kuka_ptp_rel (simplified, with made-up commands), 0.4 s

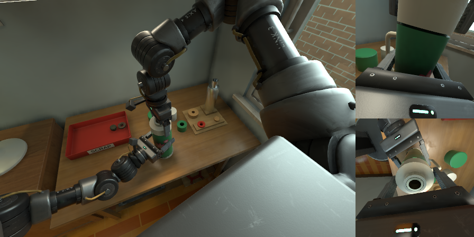R joints 117 22 -121 122 -61 11 -84, 445 -170 215, 0 0 -100, 100 0 0, 92. L joints 56 11 -112 92 30 -4 -125, 449 -184 129, 26 -97 0, -97 -26 0, 83. Torso joints 747. Base. Camera 115 -41 659, 55 -35 -76, -54 -84 0

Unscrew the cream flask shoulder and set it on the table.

R: PTP_REL {A1 -1.33, A2 0.66, A3 1.96, A4 -0.19, A5 -2.09, A6 -0.12, A7 47.20}
L: GRIP(73.2)
